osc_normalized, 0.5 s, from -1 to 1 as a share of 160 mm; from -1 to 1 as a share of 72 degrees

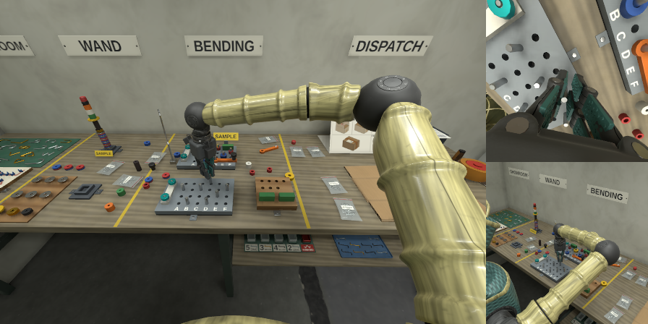R 668 217 859, 1 0 -100, 78 -63 0, 10. Base. Head 7 37. Camera 137 10 1322, 79 10 -60, 12 -99 0

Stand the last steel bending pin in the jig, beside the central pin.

[0.001, 0.000, -0.033, 0.000, 0.000, 0.000, 1.00, 0.000, 0.000, 0.000, 0.000, 0.000]
